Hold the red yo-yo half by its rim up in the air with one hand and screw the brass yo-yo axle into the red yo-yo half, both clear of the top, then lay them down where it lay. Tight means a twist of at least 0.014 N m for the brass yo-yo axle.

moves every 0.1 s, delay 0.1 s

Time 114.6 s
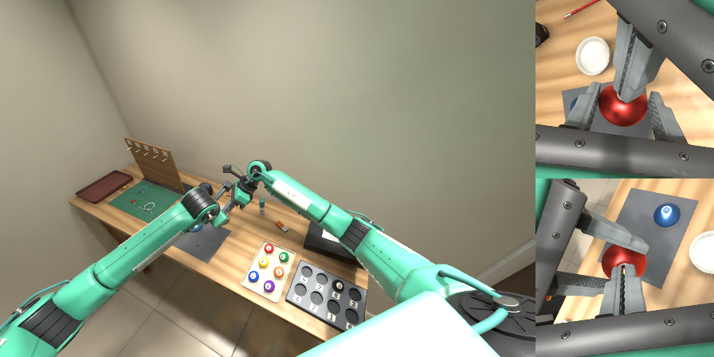C540 R461637368436573476485519597002e572621332 L460641368504585552567537435054e393615276

R500499499485518495500
R500499499471534490500
R500499499464541487500
R500499499463542486500e491506496
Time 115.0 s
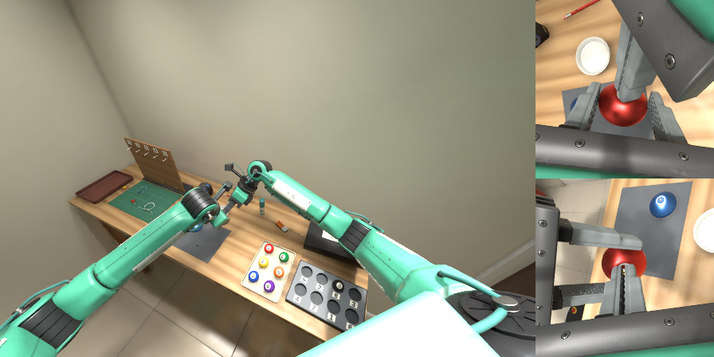C540 R461637368436573476512541591003e571622331 L460641368504585552567537435054e393615276

R500499499463543486500
R500499499464542486500
R500499499464542486500
R500499499463543486500e491507494
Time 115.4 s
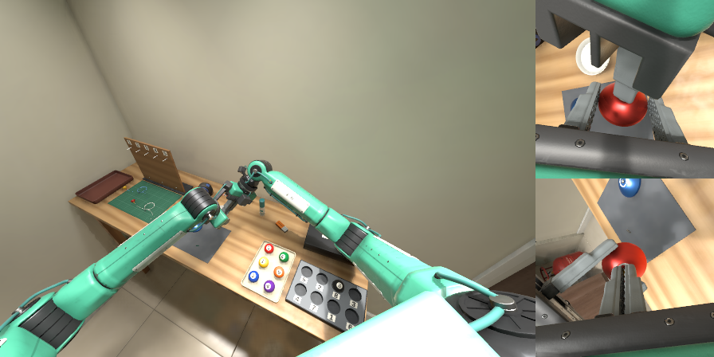C540 R461637368436573475566568532003e569624329 L460641368504585553567537435054e394615276

R500499499463543486500
R500499499464543486500
R500499499464543486500
R500499499464542487500e488507493
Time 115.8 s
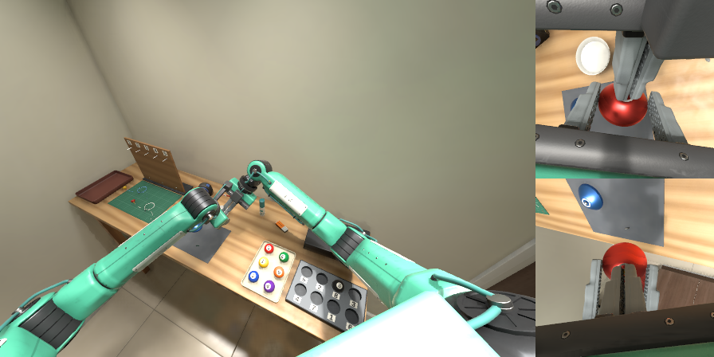C540 R461637368436573476570542442003e565628326 L460641368504585553567537435054e394615276

R500499499463543487500
R500499499463543486500
R500499499463542486500
R500499499466539488510
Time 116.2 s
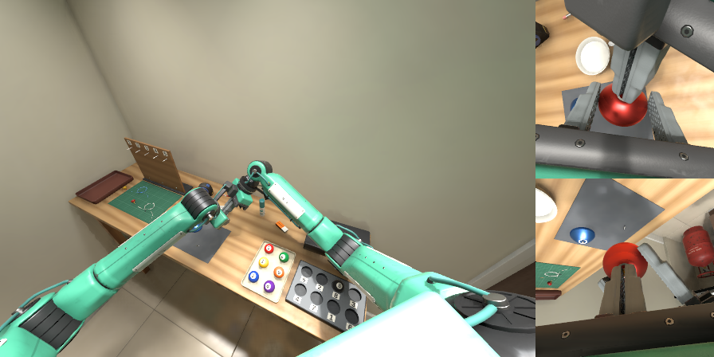C540 R461638368436573476520485403003e560631323 L460641368504585553567537435054e394615275

R500499499478525492500e490505495
hold
hold
R500499499500500500500
